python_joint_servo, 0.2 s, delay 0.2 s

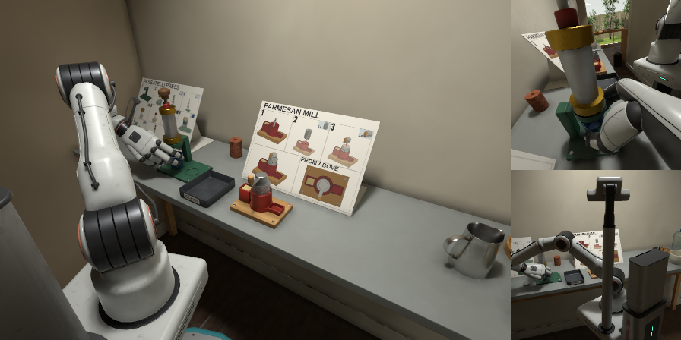R joints -40 46 75 -80 121 153, 614 192 879, 49 -45 -74, -67 -74 1, 49, tips 21 31 176, 35 102 178, 8 101 178, -15 61 79, -31 60 72. Torso joints 434. Base. Camera -266 -343 1388, 84 20 -51, 22 -98 -1
arm.servo_j([-0.690, 0.809, 1.307, -1.398, 2.119, 2.670])
arm.gripper.move(0.049)
arm.move_thumb(0.021, 0.031, 0.176)
arm.move_index(0.035, 0.102, 0.178)
arm.move_middle(0.008, 0.101, 0.178)
arm.move_ring(-0.015, 0.061, 0.079)
arm.move_little(-0.031, 0.060, 0.072)
torso.move(0.434)
base.move(0.000, 0.000, 0.000)

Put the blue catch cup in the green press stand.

arm.servo_j([-0.689, 0.808, 1.306, -1.400, 2.121, 2.666])
arm.gripper.move(0.053)
arm.move_thumb(0.021, 0.029, 0.176)
arm.move_index(0.035, 0.104, 0.178)
arm.move_middle(0.008, 0.104, 0.178)
arm.move_ring(-0.014, 0.060, 0.079)
